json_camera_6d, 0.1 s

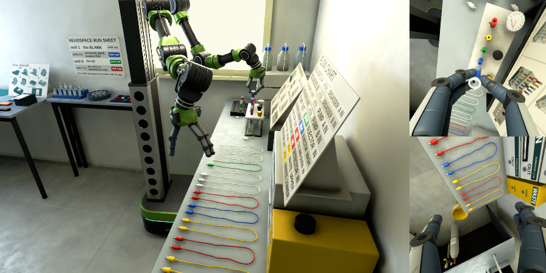R -47 48 839, 16 97 19, 85 -4 -53, 126, tips 0 -75 146, 12 74 147, -12 74 147. L 287 -257 1538, -7 88 47, 100 7 2, 4, tips 0 11 145, 12 -10 146, -12 -10 147. Base. Camera 757, -3 -88 -47
{"right": {"position": [-0.047, 0.048, 0.839], "rotation": [0.506, -0.245, 0.827, 0.847, -0.041, -0.530], "gripper": 0.126, "thumb": [0.000, -0.075, 0.146], "index": [0.012, 0.074, 0.147], "middle": [-0.012, 0.074, 0.147]}, "left": {"position": [0.287, -0.257, 1.538], "rotation": [0.015, -0.467, 0.884, 0.997, 0.072, 0.021], "gripper": 0.004, "thumb": [0.000, 0.011, 0.145], "index": [0.012, -0.010, 0.146], "middle": [-0.012, -0.010, 0.147]}, "base": [0.000, 0.000, 0.000]}

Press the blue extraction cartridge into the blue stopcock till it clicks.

{"right": {"position": [-0.047, 0.048, 0.839], "rotation": [0.506, -0.244, 0.827, 0.847, -0.041, -0.530], "gripper": 0.126, "thumb": [0.000, -0.075, 0.146], "index": [0.012, 0.074, 0.147], "middle": [-0.012, 0.074, 0.147]}, "left": {"position": [0.287, -0.254, 1.543], "rotation": [0.015, -0.458, 0.889, 0.997, 0.069, 0.019], "gripper": 0.000, "thumb": [0.000, 0.003, 0.142], "index": [0.012, -0.005, 0.144], "middle": [-0.012, -0.003, 0.144]}, "base": [0.000, 0.000, 0.000]}
